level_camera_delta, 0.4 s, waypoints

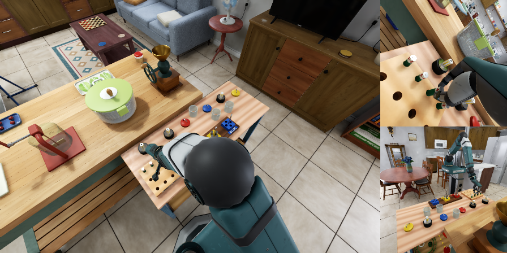R -157 739 307, 9 99 14, -78 -2 63, 2, tips 15 34 124, 16 58 125, 7 44 69. Base. Head 50 57. Camera 805, 0 84 54, 100 0 0

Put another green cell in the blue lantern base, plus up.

R530439517500501501498t501509497i501490497m500500496 B500500499 E497500
